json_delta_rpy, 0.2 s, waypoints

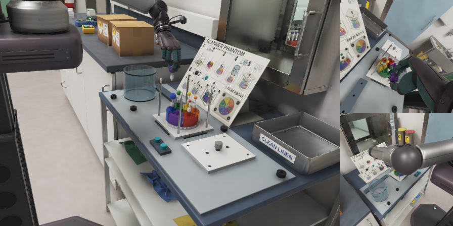R 521 163 984, 1 -5 -100, 2 -100 5, 24, tips 15 26 124, 23 66 125, 6 65 125, -10 42 56, -22 42 51. Base. Camera 48 -814 1317, 39 81 -44, 91 -41 6

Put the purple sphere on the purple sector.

{"arm": {"position": {"x": -16.3, "y": -63.7, "z": 16.3}, "rotation": {"roll": -0.1, "pitch": 0.0, "yaw": -11.5}, "grip": 0.10, "thumb": {"thumb_x": 1.0, "thumb_y": 16.0, "thumb_z": -4.0}, "index": {"index_x": -1.0, "index_y": -7.6, "index_z": -1.9}, "middle": {"middle_x": -0.5, "middle_y": -8.5, "middle_z": -3.0}, "ring": {"ring_x": -0.1, "ring_y": 0.3, "ring_z": -0.1}, "little": {"little_x": 0.5, "little_y": -0.1, "little_z": 0.3}}}
